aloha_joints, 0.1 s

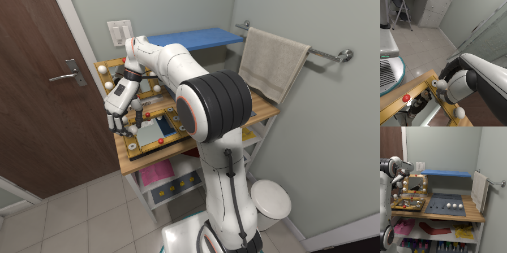R joints -11 17 84 -5 116 -152, 511 202 134, -1 -1 -100, -54 84 -1, 30, tips 22 40 176, 34 91 177, 9 93 178, -14 61 80, -31 59 72. Torso joints 335. Base. Head -20 45. Camera 18 130 584, 67 -24 -71, -34 -94 0
[-0.188, 0.295, 1.458, -0.091, 2.029, -2.659, 0.22, 0.022, 0.040, 0.176, 0.034, 0.091, 0.177, 0.009, 0.093, 0.178, -0.014, 0.061, 0.080, -0.031, 0.059, 0.072, 0.335, 0.000, 0.000, 0.000, -0.342, 0.784]

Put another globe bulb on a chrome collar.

[-0.246, 0.329, 1.433, -0.112, 2.066, -2.730, 0.11, 0.022, 0.054, 0.172, 0.033, 0.085, 0.176, 0.008, 0.084, 0.175, -0.014, 0.061, 0.079, -0.031, 0.059, 0.072, 0.335, 0.000, 0.000, 0.000, -0.341, 0.784]
